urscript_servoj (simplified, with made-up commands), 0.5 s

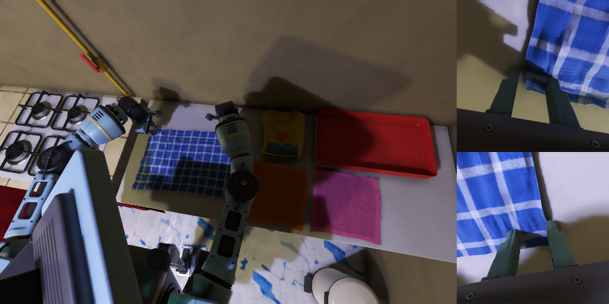R joints 105 13 -80 38 77 -84 -68, 680 -200 14, 0 0 -100, 100 5 0, 32. L joints 110 17 -95 47 88 -79 -56, 665 190 15, 0 1 -100, -100 -5 0, 33. Torso joints 383. Base. Camera 280 -347 898, 33 16 -93, 16 -98 -11
right: servoj([1.8367, 0.2290, -1.3990, 0.6631, 1.3364, -1.4668, -1.1918])
right: rq_move(181)
left: servoj([1.9175, 0.2915, -1.6495, 0.8280, 1.5359, -1.3858, -0.9714])
left: rq_move(179)
set_torso([0.383])
set_base([0.000, 0.000, 0.0000])

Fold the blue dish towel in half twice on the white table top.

right: servoj([1.8318, 0.2183, -1.3985, 0.6417, 1.3341, -1.4590, -1.2022])
left: servoj([1.9086, 0.2835, -1.6484, 0.8104, 1.5329, -1.3793, -0.9806])
